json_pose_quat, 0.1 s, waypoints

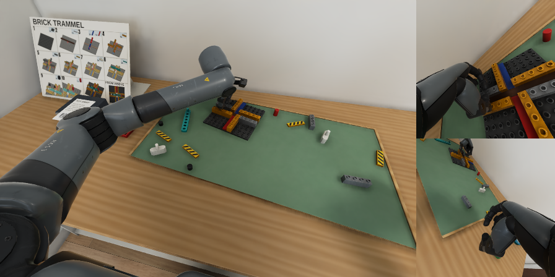R 382 -453 122, 1 0 -100, 90 44 1, 7, tips 17 30 108, 25 63 109, 6 44 75, -13 40 66. L 697 99 32, -6 2 -100, -99 10 7, 3, tips 17 -31 108, 25 -57 109, 6 -44 66, -13 -42 58. Base. Camera 126 19 457, 66 16 -73, 24 -97 0
{"right": {"position": [0.382, -0.453, 0.122], "rotation": [0.002, 0.528, 0.849, 0.003], "gripper": 0.007, "thumb": [0.017, 0.030, 0.108], "index": [0.025, 0.063, 0.109], "middle": [0.006, 0.044, 0.075], "ring": [-0.013, 0.040, 0.066]}, "left": {"position": [0.697, 0.099, 0.032], "rotation": [0.016, 0.670, -0.741, -0.029], "gripper": 0.003, "thumb": [0.017, -0.031, 0.108], "index": [0.025, -0.057, 0.109], "middle": [0.006, -0.044, 0.066], "ring": [-0.013, -0.042, 0.058]}, "base": [0.000, 0.000, 0.000]}

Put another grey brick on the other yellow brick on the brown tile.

{"right": {"position": [0.383, -0.452, 0.121], "rotation": [0.000, 0.524, 0.852, 0.000], "gripper": 0.006, "ring": [-0.013, 0.041, 0.066]}, "left": {"position": [0.696, 0.101, 0.021], "rotation": [0.018, 0.671, -0.741, -0.032], "gripper": 0.001, "thumb": [0.021, -0.051, 0.097], "index": [0.024, -0.040, 0.098], "middle": [0.006, -0.045, 0.064], "ring": [-0.013, -0.043, 0.057]}}
